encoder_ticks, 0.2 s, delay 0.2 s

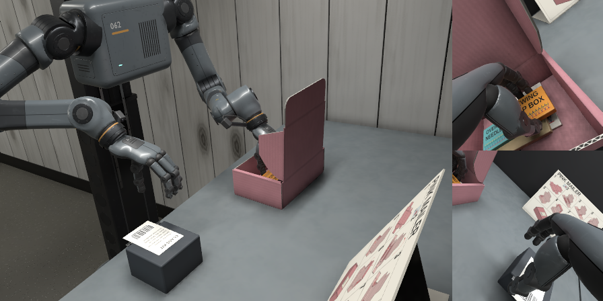R joints -16 68 -8 133 38 -45 29, 483 -290 157, 15 5 -99, 94 30 15, 78, tips 17 -1 124, 28 94 125, 6 94 125, -17 94 121. L joints 14 12 -38 98 -7 -70 49, 565 49 53, 3 -8 -100, -100 -3 -3, 47, tips 17 -16 124, 27 -79 125, 6 -80 124, -15 -79 121. Torso joints 693. Base. Camera 1158 -808 627, -60 68 -43, 77 63 -8
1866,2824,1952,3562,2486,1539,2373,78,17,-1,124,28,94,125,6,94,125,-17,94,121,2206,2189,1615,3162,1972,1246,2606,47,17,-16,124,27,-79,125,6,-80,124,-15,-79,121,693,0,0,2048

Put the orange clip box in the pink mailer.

1866,2824,1952,3562,2486,1539,2373,79,17,-1,124,28,94,125,6,94,125,-17,94,121,2204,2186,1611,3150,1966,1258,2611,32,19,-32,121,26,-70,124,6,-77,124,-15,-75,120,693,0,0,2048
